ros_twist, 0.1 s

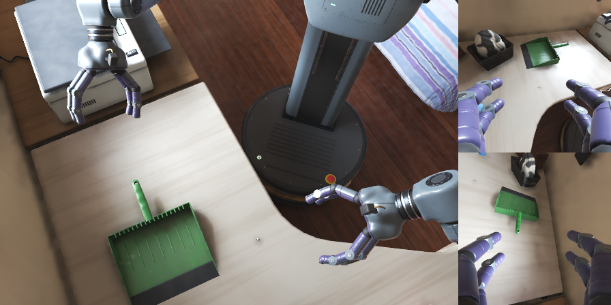R 543 -525 1010, 70 22 -68, 62 -65 43, 122, tips 22 -71 176, 22 70 176, -22 70 176, -22 -70 176. L 650 70 990, 30 -68 -67, -89 -45 5, 118, tips 22 68 176, 22 -69 176, -22 -69 176, -22 70 176. Camera 934 -67 1860, -41 -13 -90, -32 95 1

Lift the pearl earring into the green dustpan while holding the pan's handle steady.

right_twist: {linear: {x: 0.081, y: 0.073, z: -0.060}, angular: {x: -0.21, y: 0.08, z: -0.15}}
right_gripper: {position: 0.113}
right_thumb: {thumb_x: 0.000, thumb_y: 0.044, thumb_z: 0.000}
right_index: {index_x: 0.000, index_y: -0.011, index_z: 0.000}
right_middle: {middle_x: 0.000, middle_y: -0.011, middle_z: 0.000}
right_ring: {ring_x: 0.000, ring_y: 0.011, ring_z: 0.000}
left_twist: {linear: {x: 0.017, y: -0.096, z: -0.072}, angular: {x: 0.01, y: -0.04, z: 0.19}}
left_gripper: {position: 0.110}
left_thumb: {thumb_x: 0.000, thumb_y: 0.000, thumb_z: 0.000}
left_index: {index_x: 0.000, index_y: 0.016, index_z: 0.000}
left_middle: {middle_x: 0.000, middle_y: 0.016, middle_z: 0.000}
left_ring: {ring_x: 0.000, ring_y: -0.012, ring_z: 0.000}
